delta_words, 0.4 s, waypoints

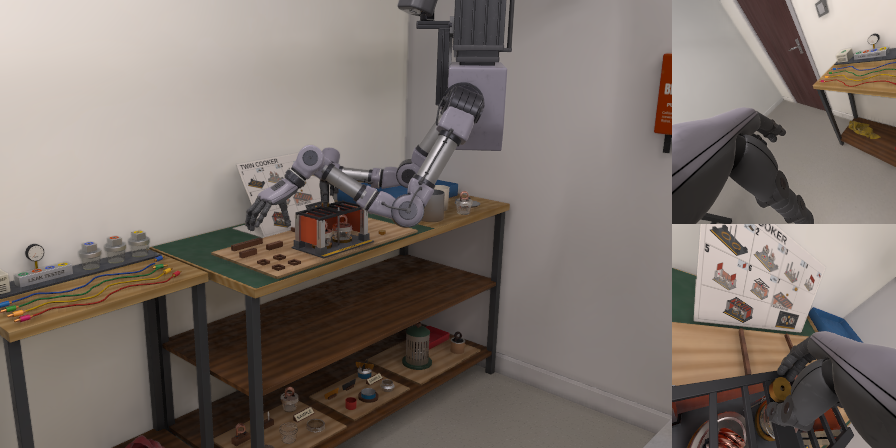R -44 714 2771, 1 100 -1, -4 1 100, 39, tips 15 20 124, 23 74 126, 5 74 125, -11 40 66, -27 38 59. L -194 570 1977, -11 99 4, 91 8 41, 96, tips 15 12 123, 26 -105 124, 5 -106 125, -16 -106 122, -40 -102 103. Base. Camera 897, 0 28 96, 100 0 0

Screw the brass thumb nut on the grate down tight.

R right 0 ccw 49 tipleft 1 open 1t499499500i500500500m500501500r500500500l500500500 L right 0 tipaway 0t500500500 B500500500
